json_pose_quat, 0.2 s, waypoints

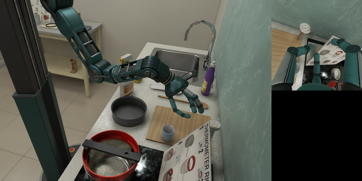R 627 -315 1135, 55 -55 -63, -59 -79 18, 46, tips 0 -20 152, 47 27 152, -17 10 153. Base. Camera 366 -884 1641, 5 81 -58, 100 -4 4
{"arm": {"position": [0.627, -0.315, 1.135], "rotation": [0.213, 0.868, -0.246, 0.375], "gripper": 0.046, "thumb": [0.000, -0.020, 0.152], "index": [0.047, 0.027, 0.152], "middle": [-0.017, 0.010, 0.153]}, "base": [0.000, 0.000, 0.000]}

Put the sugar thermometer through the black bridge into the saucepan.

{"arm": {"position": [0.650, -0.301, 1.136], "rotation": [0.144, 0.840, -0.355, 0.385]}}
